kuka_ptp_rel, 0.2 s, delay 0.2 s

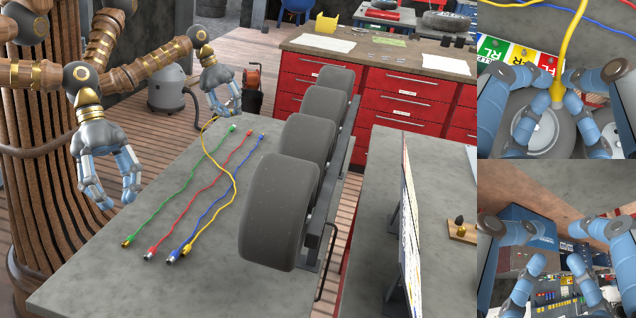R joints 95 93 -97 136 48 -74 45, 569 -556 262, 53 -34 -78, 85 16 50, 47, tips 0 -33 179, 33 0 179, 0 34 179, -33 0 179. L joints -80 61 84 138 -50 -94 -73, 595 136 230, 51 1 -86, -77 44 -45, 23, tips 0 21 174, 20 0 174, 2 -21 174, -22 2 174. Torso joints 323. Base. Camera 1043 -1259 829, -24 85 -47, 94 33 10

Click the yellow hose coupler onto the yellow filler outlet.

R: GRIP(47.3)
L: PTP_REL {A1 0.71, A2 -1.61, A3 1.23, A4 -6.30, A5 0.67, A6 1.13, A7 0.08}
L: GRIP(7.7)
